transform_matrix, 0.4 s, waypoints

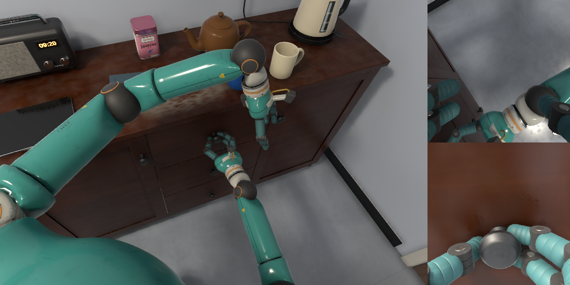R 644 51 84, 70 71 -10, 71 -70 0, 15, tips 0 -19 144, 12 15 144, -12 10 146. L 583 -117 288, 5 -35 -93, -99 -15 1, 73, tips 0 46 145, 12 -44 147, -12 -45 146. Camera 111 -139 862, 54 20 -82, 39 -92 4
right matrix: 0.070 0.710 0.700 0.644 0.070 -0.704 0.707 0.051 0.995 0.000 -0.099 0.084; gripper: 0.015; thumb: 0.000 -0.019 0.144; index: 0.012 0.015 0.144; middle: -0.012 0.010 0.146
left matrix: 0.147 -0.988 0.048 0.583 -0.922 -0.155 -0.354 -0.117 0.358 0.008 -0.934 0.288; gripper: 0.073; thumb: 0.000 0.046 0.145; index: 0.012 -0.044 0.147; middle: -0.012 -0.045 0.146

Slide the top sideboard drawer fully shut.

right matrix: 0.070 0.708 0.703 0.641 0.070 -0.707 0.704 0.045 0.995 0.000 -0.099 0.085; gripper: 0.039; thumb: 0.000 -0.032 0.145; index: 0.012 0.032 0.145; middle: -0.012 0.029 0.146
left matrix: 0.147 -0.988 0.049 0.582 -0.922 -0.155 -0.354 -0.117 0.357 0.007 -0.934 0.288; gripper: 0.074; index: 0.012 -0.045 0.147
